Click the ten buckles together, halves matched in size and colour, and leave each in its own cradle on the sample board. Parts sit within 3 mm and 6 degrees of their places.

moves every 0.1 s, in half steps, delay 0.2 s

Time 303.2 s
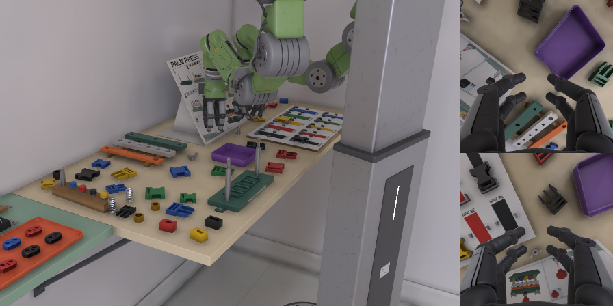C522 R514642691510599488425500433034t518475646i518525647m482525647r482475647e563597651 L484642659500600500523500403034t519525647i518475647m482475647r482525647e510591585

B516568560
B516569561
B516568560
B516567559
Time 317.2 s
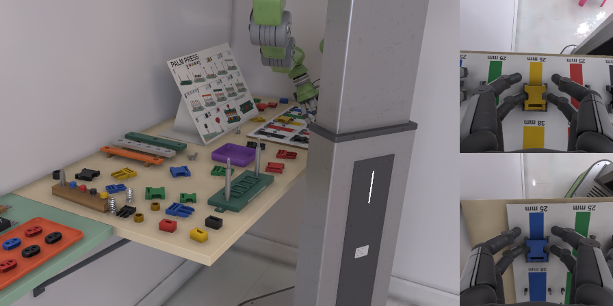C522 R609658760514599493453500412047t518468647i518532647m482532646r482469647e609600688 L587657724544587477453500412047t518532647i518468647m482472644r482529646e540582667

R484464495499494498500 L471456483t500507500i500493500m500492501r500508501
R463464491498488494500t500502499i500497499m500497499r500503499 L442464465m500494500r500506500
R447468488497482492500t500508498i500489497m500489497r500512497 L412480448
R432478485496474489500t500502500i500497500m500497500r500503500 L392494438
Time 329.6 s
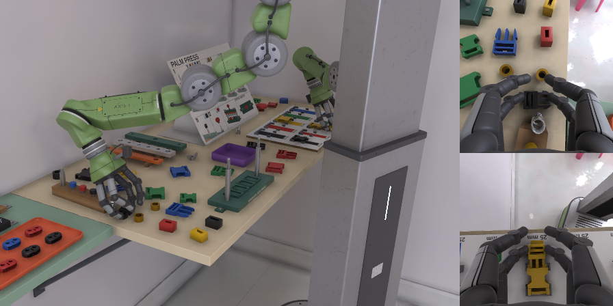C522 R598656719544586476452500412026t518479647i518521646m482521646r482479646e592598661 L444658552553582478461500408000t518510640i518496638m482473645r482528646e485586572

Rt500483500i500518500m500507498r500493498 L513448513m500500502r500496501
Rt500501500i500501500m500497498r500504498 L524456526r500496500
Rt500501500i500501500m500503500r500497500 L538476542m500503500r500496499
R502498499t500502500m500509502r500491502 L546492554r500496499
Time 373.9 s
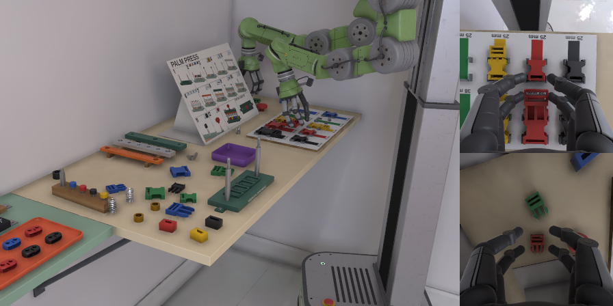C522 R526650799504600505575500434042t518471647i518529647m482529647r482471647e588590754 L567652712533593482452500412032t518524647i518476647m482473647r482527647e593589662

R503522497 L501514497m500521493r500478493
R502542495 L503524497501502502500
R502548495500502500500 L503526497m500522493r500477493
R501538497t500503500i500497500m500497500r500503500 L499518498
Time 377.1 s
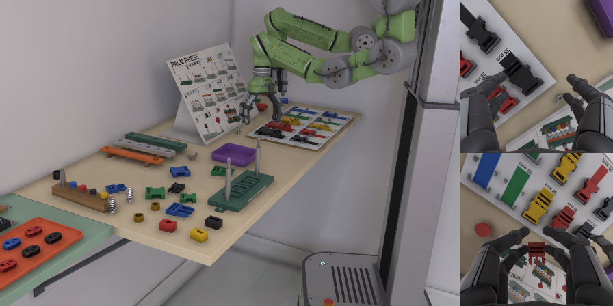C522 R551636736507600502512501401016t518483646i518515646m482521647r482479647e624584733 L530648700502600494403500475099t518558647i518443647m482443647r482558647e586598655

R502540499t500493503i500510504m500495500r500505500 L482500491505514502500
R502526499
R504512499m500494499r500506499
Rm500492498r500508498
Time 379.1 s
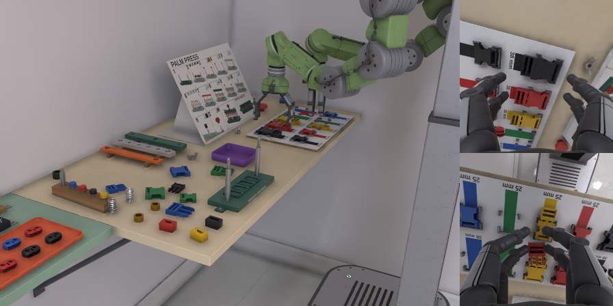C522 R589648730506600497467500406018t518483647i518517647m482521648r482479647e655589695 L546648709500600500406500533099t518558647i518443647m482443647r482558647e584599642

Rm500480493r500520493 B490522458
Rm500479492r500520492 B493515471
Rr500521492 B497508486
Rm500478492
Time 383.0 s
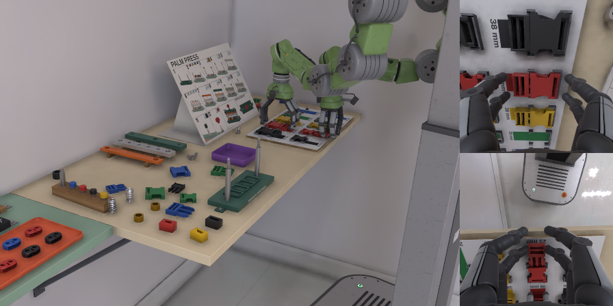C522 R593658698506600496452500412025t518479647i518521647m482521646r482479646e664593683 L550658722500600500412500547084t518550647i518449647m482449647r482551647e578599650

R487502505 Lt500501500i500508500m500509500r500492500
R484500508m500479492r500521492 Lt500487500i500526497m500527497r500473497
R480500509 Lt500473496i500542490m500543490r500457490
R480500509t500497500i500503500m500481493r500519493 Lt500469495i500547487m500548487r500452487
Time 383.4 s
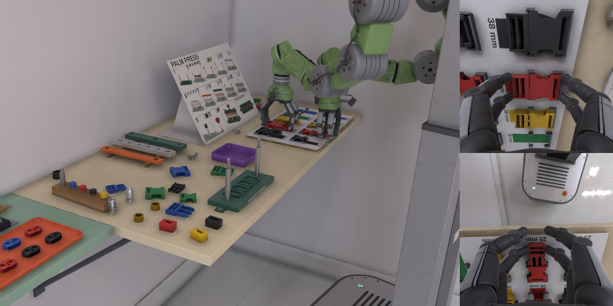C522 R591658700506600496452500412025t518479647i518521647m482521646r482479646e661594683 L550658721500600500412500547078t518548647i518454647m482454647r482546646e578600650

R486498507t500492500i500508500m500488495r500512495
R492498503t500487500i500514500m500495496r500505496 Lm500547486
R498496501t500484500i500517500m500504498r500496498 Lr500456488
Rt500483500i500518500m500513500r500488500
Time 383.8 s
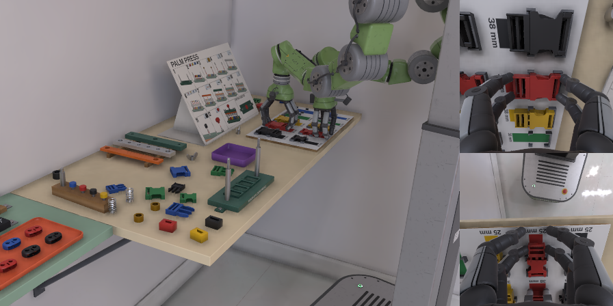C522 R588658701506600496452500412040t518471647i518528647m482521646r482479646e658594684 L550658722499600501412499547073t518545647i518456646m482456647r482543646e578600650

R500498500m500517501r500484501
Rt500504500i500497500m500508501r500492501 Lt500479498i500535493m500536492r500466493
Rm500504501r500496501 Lt500493500i500512499m500513499r500488499
Rr500499501 L500502500t500501500i500499500m500499500r500501500
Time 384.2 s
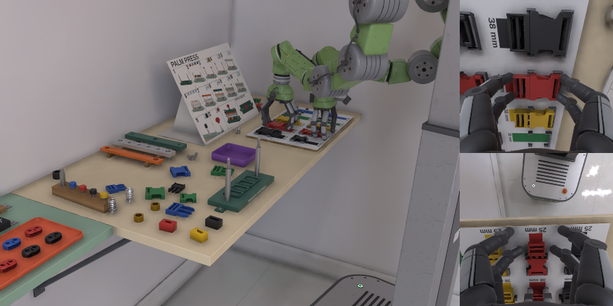C522 R587658701506600496452500412070t518457647i518543647m482535646r482466646e658594684 L550658722499600501412499547073t518545647i518456647m482455647r482543646e578600650

L500500500t500501500i500499500m500499500r500501500
Lt500502500i500499500m500499500r500501500
R501488497 L501500497t500502500i500499500m500499500r500501500
R501478497502502499500 L503496497t500506500i500496500m500496500r500506500
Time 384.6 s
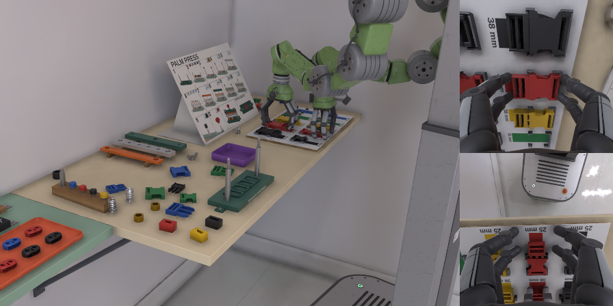C522 R587658701506600496452500412056t518464647i518536647m482535646r482465646e658594684 L549658722500600500412500547079t518547647i518452646m482452646r482546646e578599650

R500468500502508499500 L501486497t500512499i500489500m500489500r500513500
R498466501501518502500t500497499i500502499m500503500r500497500 L500472494500498500500t501501500i500502500m500503500r500498501
R495468504501530502500t500492499i500508499m500508500r500492500e498498501 L488460479500486500500t501487500i500512500m500512500r500488500
R494472506503542501500t500487500i500513500m500514500r500486500e494512502 L476450460498470501500t500482500i500512500m500512500r500488500
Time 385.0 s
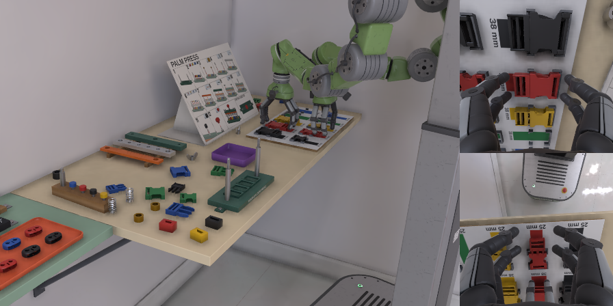C522 R587652702505600497446500416056t518464647i518536647m482536646r482464647e658591684 L549655721500600500412500547094t518556646i518446647m482446647r482554647e578599650

R491480510503554503500t500487500i500514500m500514500r500486500e494510502 L456436428496448501500i500511500m500511500r500489500e495490487
R489488512503564503500 L439430402496428499500t500496500i500512500m500512500r500488500
R489494512505568502500 L430452389496418499500i500512500m500512500r500488500
R487496511505568502500e494506502 L430480387496416499500t500495500i500505500m500505500r500495500
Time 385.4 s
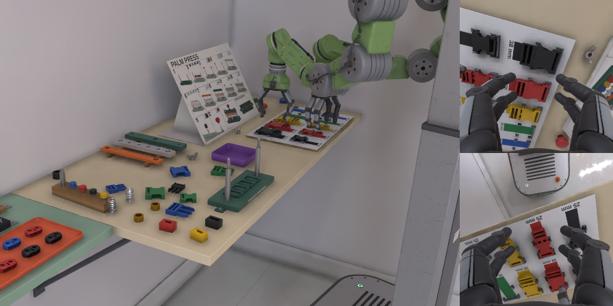C522 R585648704502600497419500441085t518449646i518550647m482550647r482450647e658592684 L541643708499600499401500514060t518539647i518462647m482462647r482538647e576597642

R489500512505568502500e492510503 L430498389493416498500t500490500i500505500m500505500r500495500
R488500515507570502500 L430500389495418498500t500487498i500517496m500517496r500483496
R490500514507570502500 L430500389495418498500t500499500i500502500m500502500r500498500
R489504512506568500500 L432502388495416498500t500498500i500502500m500502500r500498500
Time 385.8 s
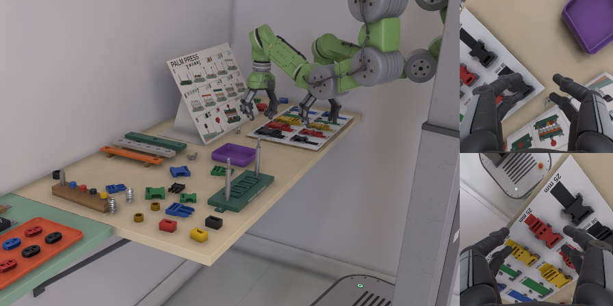C522 R582648707500600500401500487087t518448646i518552646m482552646r482448647e656593685 L526640685502600497410501456041t518530646i518473646m482473646r482527646e574595631

R491504511506564500500 L432498388495416498500t500501501i500494502m500494502r500507502
R491508510504558501500e485506505 L432498388495416498500
R492510507504546501500e487516505 L430500389497418497500i500497500m500497500
R496514506504532499500 L430500389497418497500r500501500
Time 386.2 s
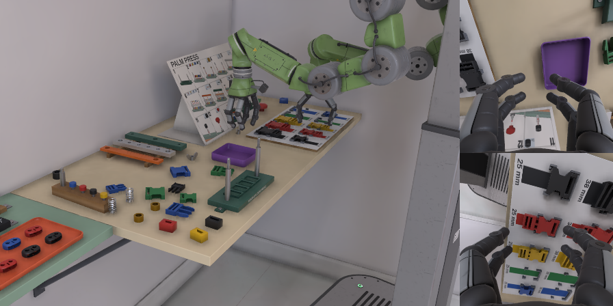C522 R580649710502600504406500533087t518448646i518552646m482552646r482448647e653592685 L512641662507600497451501413040t518529647i518473647m482473647r482528647e571592623

R499508503502518499500 L430498389497416497500
L432498388499416496500
L433498390499418498500
L434498387499418498500
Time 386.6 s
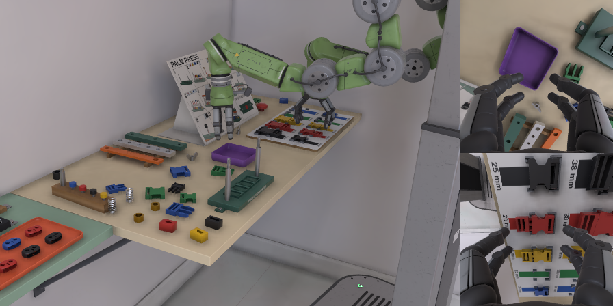C522 R579651711503600505412500548087t518448646i518552646m482552646r482448647e652593686 L497641640511599502510501400042t518529647i518471646m482471646r482529647e564589617

L434500387499418498500
L432506388501418497500
L431522391501418497500
L434536394502420499500
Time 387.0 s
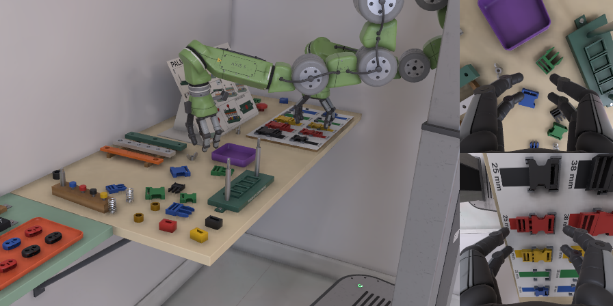C522 R579651710503600505412500548087t518448646i518552646m482552646r482448647e652593686 L483642617511599509564500423042t518529647i518471646m482471646r482529647e553585609

L450536416501436502500
R503500501 L467524441499456503500
L484510472499478503500
hold
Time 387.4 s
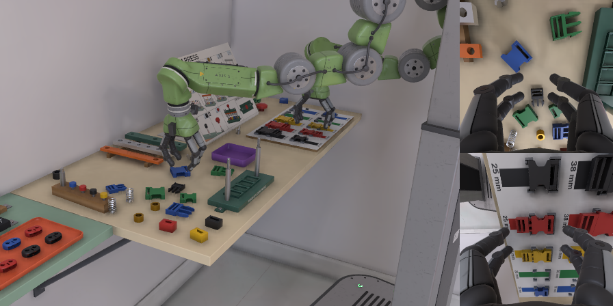C522 R579651710503600505412500548087t518448646i518552646m482552646r482448647e652593686 L471649599508599515592499460042t518529647i518471646m482471646r482529647e543583600

hold
hold
hold
hold
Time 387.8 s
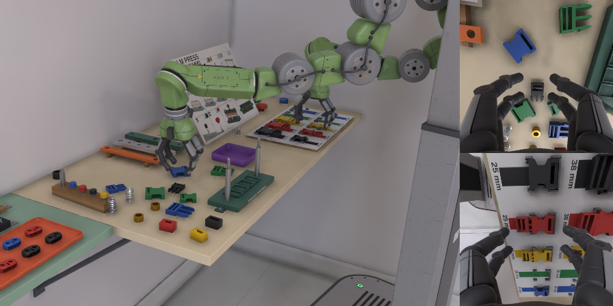C522 R579651711503600505412500548087t518448646i518552646m482552646r482448647e652593686 L471649598506599515593500463042t518529647i518471646m482471646r482529647e543583600

hold
R504498501 L503498503
R504498501
hold
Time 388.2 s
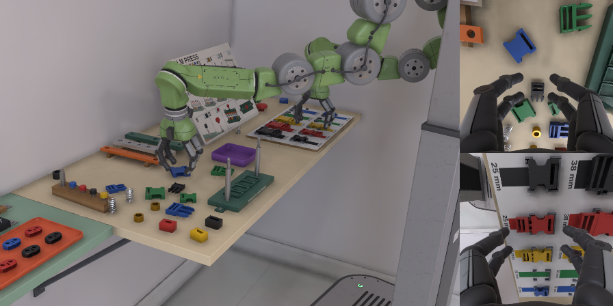C522 R579651710503600505412500548087t518448646i518552646m482552646r482448647e652593686 L471649598506599515593500463042t518529647i518471646m482471646r482529647e543583600

hold
R502518499 L504522499
R503536501t500506500i500497500m500497500r500503500 L505544496
R504538501t500511500i500491500m500491500r500508500 L506550498
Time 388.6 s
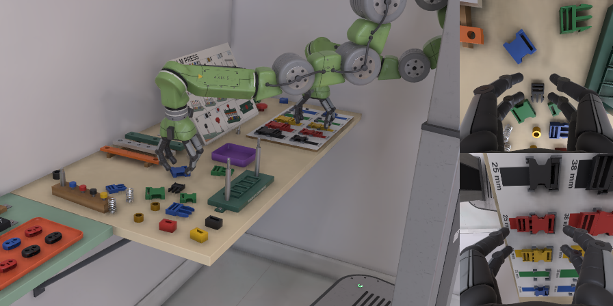C522 R579652710503600505412500548087t518448646i518552646m482552646r482448647e652594686 L471651598506599515593500462042t518529647i518471646m482471646r482529647e543584600

R503526501t500513500i500488500m500487500r500512500 L504538499t500497500i500502500m500502500r500497500
R503512501t500508500i500488500m500487500r500512500 L504524501t500491500i500508500m500508500r500495500
Rt500499500i500498500m500488500r500512500 L502512499t500495500i500510500m500510500r500495500
Rt500492500i500501500m500488500r500512500 L503504501t500495500i500505500m500505500r500495500
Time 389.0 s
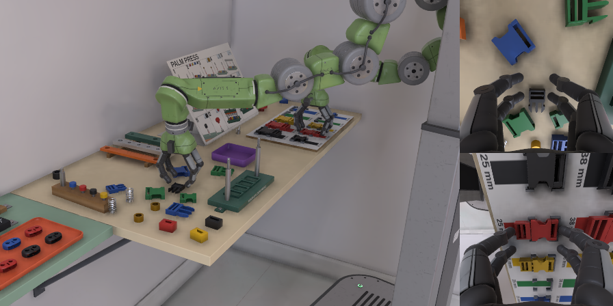C522 R579658711503600505412500548069t518459646i518544646m482540646r482459647e652596686 L471660598506599515593500462036t518525647i518473646m482473646r482527647e543587600

R504502501m500488500r500512500 Lt500496500i500505500m500505500r500495500
Rm500488500r500512500 Lm500500501r500498500
Rm500488500r500512500 L502496499t500495498i500508497m500509497r500491497
Rm500488500r500512500 L502486499t500490496i500516494m500518493r500482494
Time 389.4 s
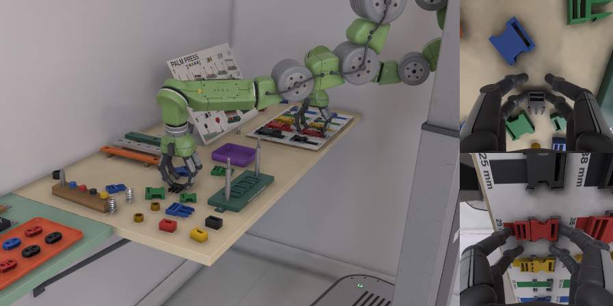C522 R580659711503600505412500548079t518451646i518546646m482526646r482473647e652596686 L471660598506599515593500462022t518519647i518481646m482478647r482523647e543587600

Rt500505500i500494500m500497499r500503499 L505472502t500488495i500518493m500522491r500479492
Rt500516499i500478498m500487494r500514494 L517458518500506500500t500493497i500511496m500519493r500481493
Rt500528496i500462492m500474485r500527485 L532448538500514500500t500508503i500488505m500502500r500496500e532502519
Rt500531492i500453485m500467479r500534479 L556434565500524500500m500502501
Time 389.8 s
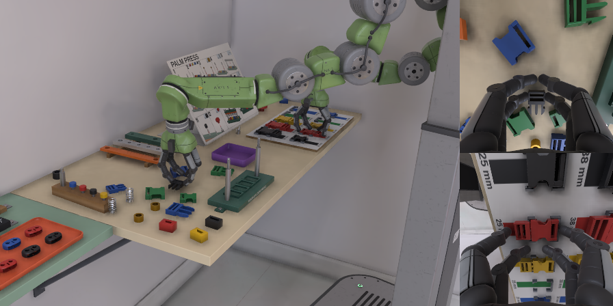C522 R579658711503600505412500548071t518457646i518544646m482516645r482484645e652596686 L472655599506599515592500461000t518509643i518496641m482480646r482522646e545586601

Rt500530493m500477486r500523486 L574426587500532500500r500495500
Rt500535490i500454482m500474485r500526485 L582442599500536500500r500494500
L584466602501536497500m500505499r500493499
Rr500525484 L583486601501538496500m500506498
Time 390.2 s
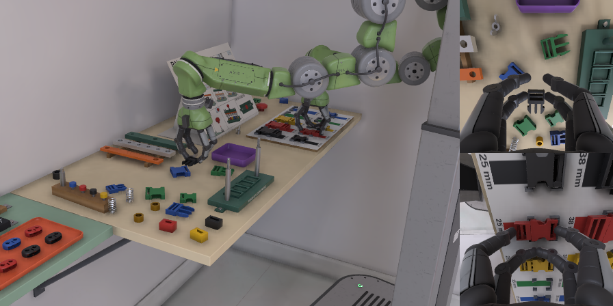C522 R579658711502600505412499548059t518462646i518537646m482505640r482495640e652596686 L485642615507599512582501443019t518518646i518482646m482478648r482522648e558586608

Rt500525494i500463488m500482488r500519488 L580496599501538496500m500507498r500493498
R503504501t500508499i500487498m500496496r500505496 L581500601501538497500
R503502501t500499500i500501500m500504500r500496500 L584500602501536497500m500508497r500492497
Rt500499500m500505500r500495500e496498501 L586500602501536497500m500509497e541514515
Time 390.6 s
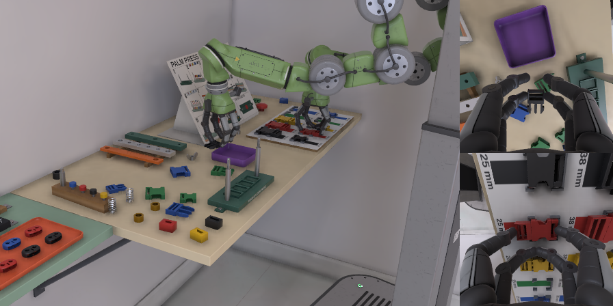C522 R580658711502600505412499547060t518462646i518538646m482505640r482495641e652596686 L502641635511599509564500424020t518518646i518482646m482478648r482521648e571586613

R503500501t500498500i500502500m500505500r500495500 L587500599501538497500r500491497e537516515
Rt500498500i500503500r500496500 L591500594501540497500m500510497e535510509
R502498499t500495500i500507500m500508502r500492502 L597500585501542497500r500490497e535502505
R504490499t500490501i500515501m500522505r500478505 L607500573501546497500m500511497e541504497
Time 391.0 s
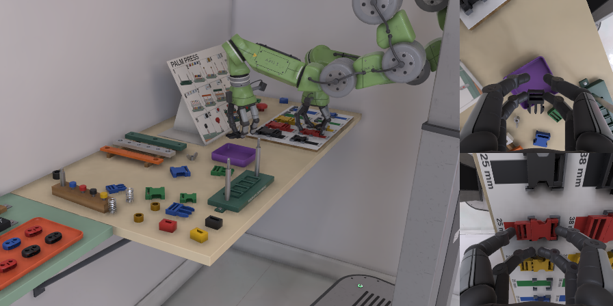C522 R580658711502600505412500547063t518459646i518538646m482511640r482489641e652595686 L520641655513599506542500409020t518518646i518482646m482478647r482521647e579588616

R504478501t500486500i500522500m500534505r500466505 L616500562501548497500r500489497e541512490
R507468508t501484500i500520500m500536504r500464504 L622500549501550497500m500512496r500489496e541512484
R511466520t501495500i500501500m500515501r500485501 L624502542501552497500r500488496e535510479
R520470533t500499500i500498500m500509500r500491500 L625516538501552497500m500513496
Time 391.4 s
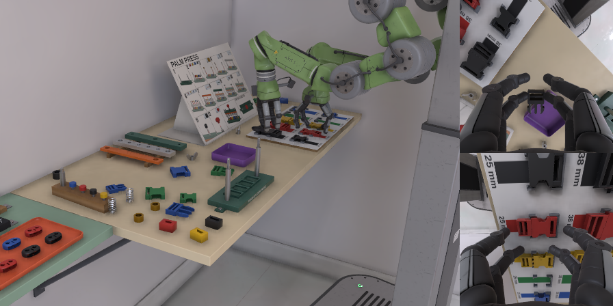C522 R580654712502600505412500547099t518444646i518559646m482541646r482458647e652594686 L543641668514599501509499400020t518518646i518482646m482479647r482521647e588590614

R527476548t500501500i500498500m500505500r500496500 L625534538501552497500r500487496
R532488557t500501500i500499500r500495500 L625544538501552497500m500514496
R533500559t500501500m500503500 L622548536501550497500
R528508550t500503500i500497500 L598540528501540497500m500515495r500486495
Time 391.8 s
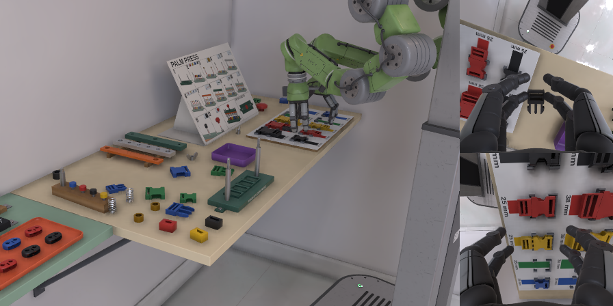C522 R585649721502600504412500547098t518443646i518557647m482551647r482449647e653593686 L569646676514599495472499404020t518518646i518482646m482479647r482521647e593593610

R519512536t500504500i500496500 L568528519501528497500
R510510518t500504500i500496500 L535514509501514497500r500485495
R504502505 Lm500516495
hold
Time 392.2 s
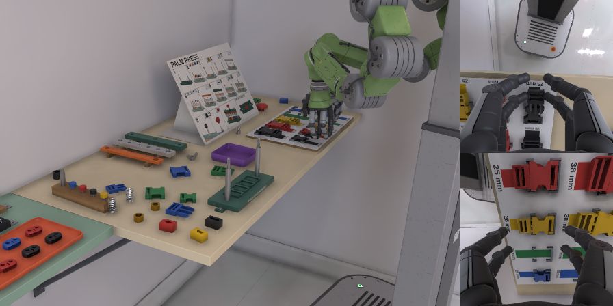C522 R590651729503600504412500547090t518447646i518553646m482552647r482448647e654594686 L584653680513599492453499412020t518518646i518482646m482479647r482521647e593596610

Lm500517494r500484494
hold
Lm500518494
R502510499 Lr500483494
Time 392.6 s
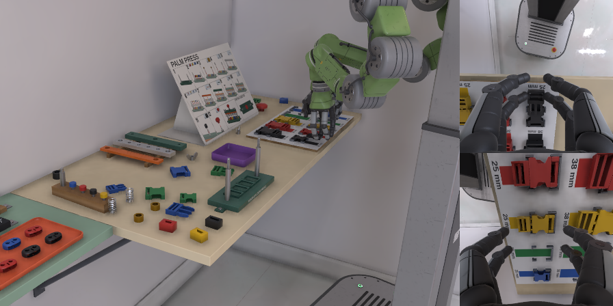C522 R590651729503600505412500548088t518448646i518552646m482552647r482448647e654594686 L584653680514599493452500412020t518518646i518482646m482479647r482521647e593596610

R502528499 Lm500519494
R501538497t500504500i500494500m500494500r500505500 Lm500519493
R501532497t500510500i500488500m500489500r500511500 Lr500482493
R501518497t500510500i500488500m500488500r500512500 L500506500m500520493
R500506500t500508500i500488500m500488500r500512500 L497520499500502500500r500481493
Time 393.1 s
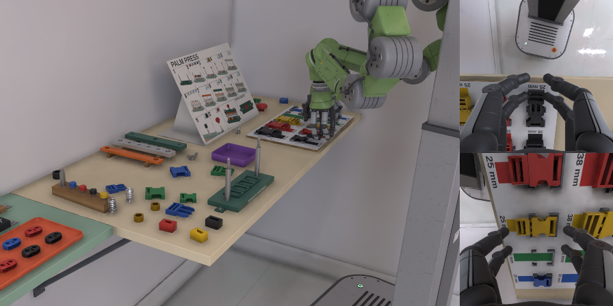C522 R590657729503600504412500548083t518450646i518549646m482549646r482450647e654596686 L584653680514599493453500412020t518518646i518482646m482479647r482521647e593596610

Rt500505500i500501500m500488500r500512500 L495526498
Rt500493500m500488500r500512500 L497524497500502500500m500521492
Rm500488500r500512500 L497516499r500480493
Rt500493500m500488500r500512500 L495508504m500522492
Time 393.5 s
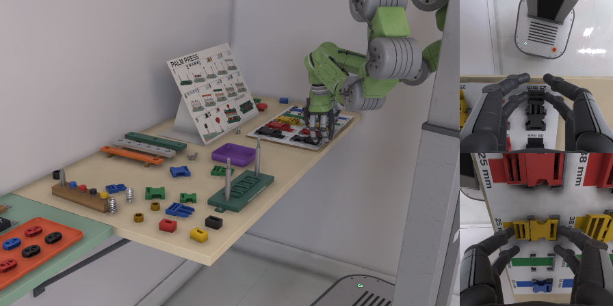C522 R589658729502600505412500548070t518458647i518544646m482535647r482465647e654596686 L583657680514599492452500412020t518518646i518482646m482479647r482521647e593598611

Rm500488500r500513500 L489502506m500522492
Rm500488500r500512500 L483502506r500479492
Rt500510500i500487500m500492497r500508497 L481502506
Rt500523498i500470496m500481490r500520490 L480502509m500523491r500478492
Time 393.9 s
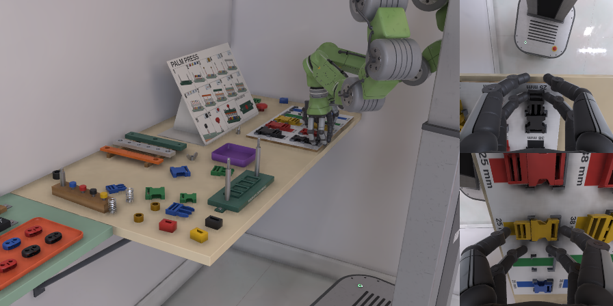C522 R590658729503600505412500548079t518451647i518546646m482521647r482480647e654596686 L581658681514599493451500413020t518518646i518482646m482479647r482521647e593599612

Rt500533493i500455487m500470481r500531480 L484500508t500507500i500493500m500516492r500485493
Rt500530492i500453484m500472482r500528481 L491498503t500512501i500488500m500510494r500492495
R503504497t500536489i500455482m500473484r500527483 L496498501t500516500i500484500m500502495r500499496
Ri500454482m500474485r500526485 Lt500511500m500500497r500501497
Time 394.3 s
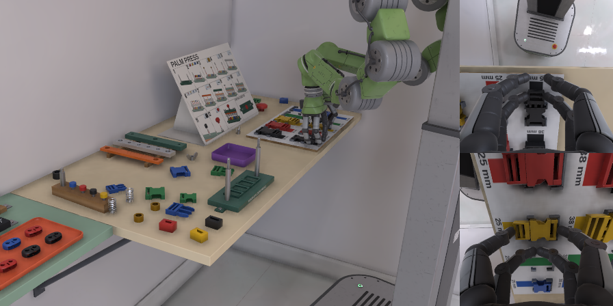C522 R589658729502600505412499548060t518461646i518537646m482506640r482495640e654596686 L578658683514599492451500413027t518522646i518479647m482480646r482521646e592599615

Rt500534490m500475485r500525485 Lm500497499r500503498
Rm500475484r500525483 Lm500495500r500505499
Rt500517497i500474494m500488493r500512492 L500492500m500493501r500506501
R501504497t500499500i500499500m500503500r500497500 L500482500m500490503r500509503
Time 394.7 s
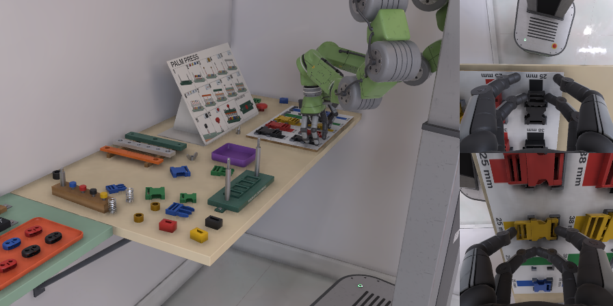C522 R589658729502600505412499548059t518462646i518537646m482505640r482495641e654596686 L577658683514599492451500413054t518535646i518465647m482477643r482524643e592598615

R501502497t500499500i500501500m500505500r500495500 L499474498500496500500m500491503r500508503
Rt500498500i500502500m500505500r500495500 L497468499501488502500m500493502r500506502
R501500497t500498500i500502500m500504500 L494468500501476504500t500505500i500495500m500492501r500508501
Rt500498500i500503500r500497500 L491472499501464504500t500510500i500490500m500488500r500512500e502492493
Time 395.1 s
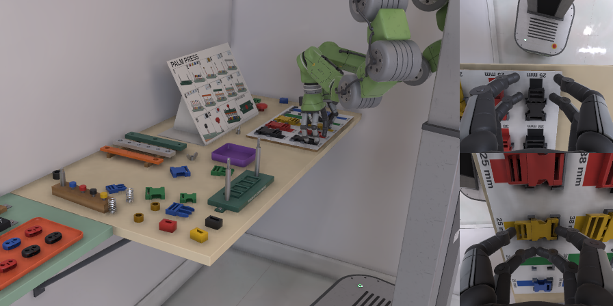C522 R590658729502600505412499548062t518460646i518538646m482508640r482492641e654596686 L577654683514599493453500412054t518535646i518465647m482467646r482533646e592596614

R501494497t500492500i500510500m500515503r500485503 L489478499502450506500t500515500i500485500m500484500r500515500e503496490
R502480499t500488500i500518500m500529505r500471505e498500501 L487484500501438508500t500512500i500487500r500512500
R498466501500492500500t500496501i500508501m500524505r500476505 L485492501501432510500i500492500
R494456502500478500500t500495501i500506501m500522503r500478503 L485498501499430509500
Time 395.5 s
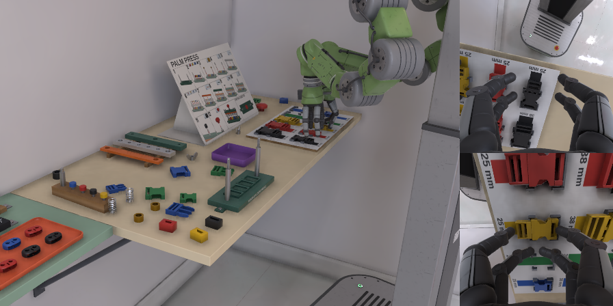C522 R590657729503600505412500548073t518455646i518544646m482518642r482482643e654596686 L575649684511599498481500402078t518548647i518454647m482453647r482547647e592595612

R487458505500456500500t500492500i500506500m500518501r500482501 L484498501499430509500
R479472507498432501500t500485500i500512500m500519500r500481500 L485500501499432509500r500501500
R474488509498418501500m500515500r500485500 L484500501497432510500
R472496510497414499500t500496500i500505500m500508500r500492500 L484502501494430508500
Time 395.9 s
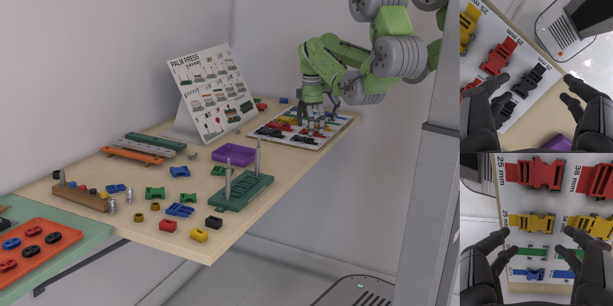C522 R588649730501600505404500526094t518445647i518555647m482546647r482454647e652595687 L571648684505600501531499405087t518552647i518448647m482449647r482551647e593593611

R472498510499412498500t500502500i500499500 L486504503494432508500
R472498510500412500500t500504500i500497500 L486506503494438506500
R474498509500412500500t500504500i500496500 L488508502496448506500
R474498509500412500500t500503500 L492512501497458503500
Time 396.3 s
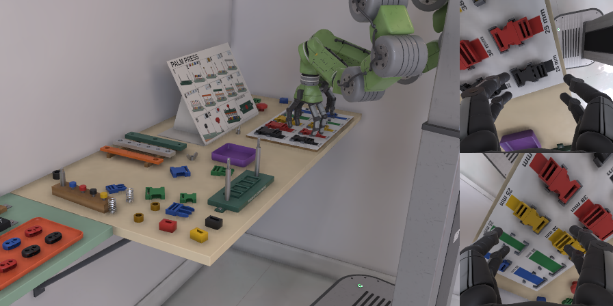C522 R581648732499600503407500465107t518439647i518562647m482557647r482443647e647597690 L568649685499600498573499431087t518552647i518448647m482449647r482551647e592591613

R472500510498412501500i500498500 L496512499499474503500
R472500510500412500500
R474498509499412498500
R473498507499412498500 L501500497500500500500
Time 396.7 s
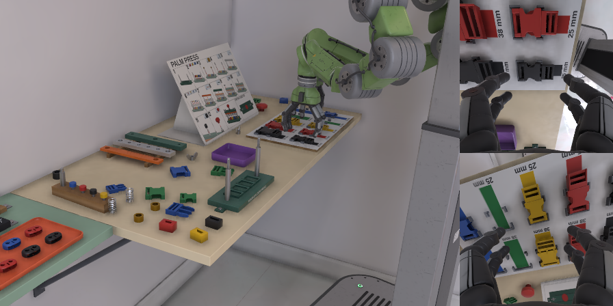C522 R575648734497600501446500416100t518442647i518558647m482557647r482443647e641599694 L566651685498600495588500452087t518552647i518448647m482449647r482551647e592590615

R472498510500412500500
R472498510502412499500
R474498509502412499500 L502498499
R473498507502412499500
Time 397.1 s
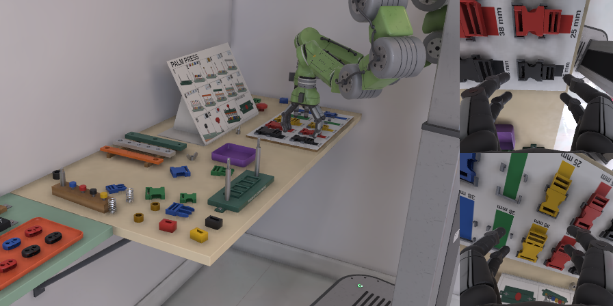C522 R569648736498600500507500400100t518442647i518558647m482557647r482443647e634600698 L566651685498600495588500452087t518552647i518448647m482449647r482551647e592590615

R473500507500414500500
R472504510500414500500
R475510508502424499500
R483516506503442501500
